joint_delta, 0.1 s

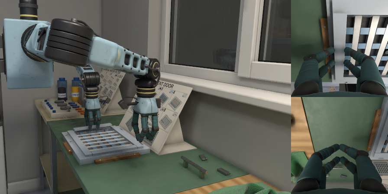R joints 61 93 -75 125 83 -78 -58, 352 -375 135, 0 0 -100, 0 100 0, 0, tips 19 -7 131, 19 6 130, -19 8 130, -19 -6 130. L joints 79 40 -111 125 -116 73 1, 322 104 48, 3 0 -100, 0 -100 0, 21, tips 19 18 130, 19 -19 130, -19 -19 130, -19 18 130. Torso joints 686. Base. Camera -47 -1134 421, 46 87 -18, 89 -46 3

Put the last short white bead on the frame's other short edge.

Rt500502499i500496498m500497499r500503499 L497497499495498498499485t500490497i500515495m500515494r500485495 B500500500
